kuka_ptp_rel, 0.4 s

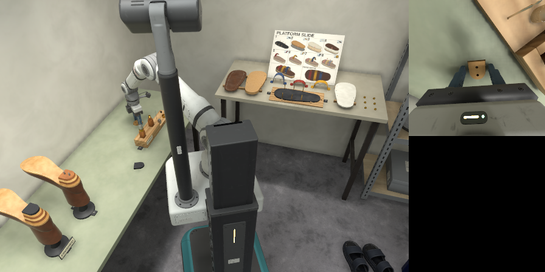R joints -33 62 71 0 47 100, 619 364 14, 0 0 -100, -92 -39 0, 53. Torso joints 516. Base. Camera -762 141 1037, 75 -8 -66, -15 -99 -5

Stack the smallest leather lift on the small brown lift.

PTP_REL {A1 0.01, A2 0.10, A3 -0.13, A4 0.01, A5 0.05, A6 -0.01}
GRIP(28.4)
